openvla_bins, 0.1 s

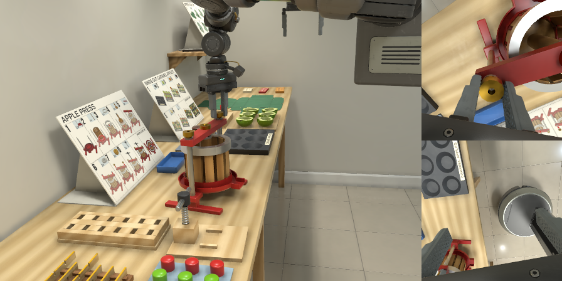R 321 -378 1420, 5 96 29, 99 -1 -13, 110. L 25 -84 1246, 4 96 29, -83 20 -53, 29. Base. Camera 511, -5 -96 -29

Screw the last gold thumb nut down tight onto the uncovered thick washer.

128 128 128 128 128 128 255 128 128 128 130 168 140 0 128 128 128
